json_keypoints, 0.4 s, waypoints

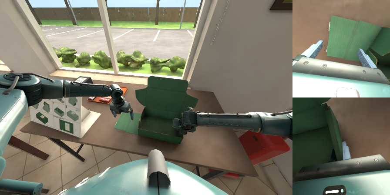R 447 -171 18, 33 -5 -94, -15 -99 0, 10. L 488 188 49, 0 -6 -100, -14 -99 6, 110. Base. Head 5 42. Camera 109 8 568, 74 6 -67, 8 -100 0
{"right": {"points": [407.3, -165.6, 131.4, 449.7, -156.5, 18.5, 445.3, -185.9, 18.4]}, "left": {"points": [488.9, 195.2, 168.9, 479.4, 124.0, 52.8, 497.4, 252.6, 45.3]}, "base": [0.0, 0.0, 0.000], "head": [0.085, 0.733]}

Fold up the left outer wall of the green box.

{"right": {"points": [405.9, -168.6, 111.5, 450.9, -161.0, -0.3, 446.6, -189.1, -0.4]}, "left": {"points": [494.4, 192.8, 132.9, 483.1, 121.7, 17.0, 503.1, 249.9, 9.3]}}
